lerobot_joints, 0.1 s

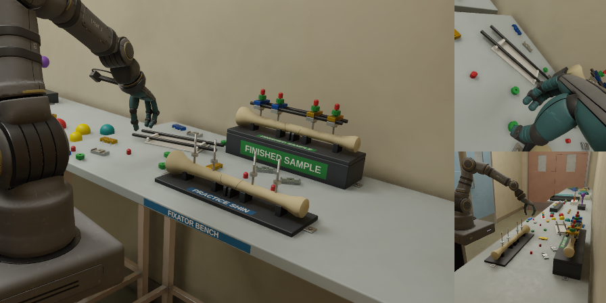R joints -94 17 -62 113 4 25 19, 440 256 120, 0 -1 -100, 97 25 0, 33, tips 13 16 104, 20 62 105, 6 62 105. Torso joints 527. Base. Camera -184 -685 423, 67 67 -31, 72 -69 7
{"j1.pos": -93.8, "j2.pos": 16.9, "j3.pos": -62.4, "j4.pos": 112.8, "j5.pos": 4.0, "j6.pos": 24.5, "j7.pos": 19.1, "grip.pos": 41, "thumb_x.pos": 12.8, "thumb_y.pos": 16.4, "thumb_z.pos": 104.3, "index_x.pos": 19.8, "index_y.pos": 62.4, "index_z.pos": 105.2, "middle_x.pos": 5.7, "middle_y.pos": 62.4, "middle_z.pos": 105.2, "t1.pos": 527.5, "forward.pos": 0.0, "left.pos": 0.0, "turn_left.pos": 0.0}

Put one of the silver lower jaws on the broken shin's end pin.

{"j1.pos": -91.3, "j2.pos": 26.4, "j3.pos": -54.6, "j4.pos": 107.0, "j5.pos": 9.5, "j6.pos": 23.8, "j7.pos": 22.4, "grip.pos": 42, "thumb_x.pos": 13.0, "thumb_y.pos": 16.2, "thumb_z.pos": 104.6, "index_x.pos": 19.8, "index_y.pos": 62.4, "index_z.pos": 105.2, "middle_x.pos": 5.7, "middle_y.pos": 62.9, "middle_z.pos": 105.2, "t1.pos": 527.5, "forward.pos": 0.0, "left.pos": 0.0, "turn_left.pos": 0.0}
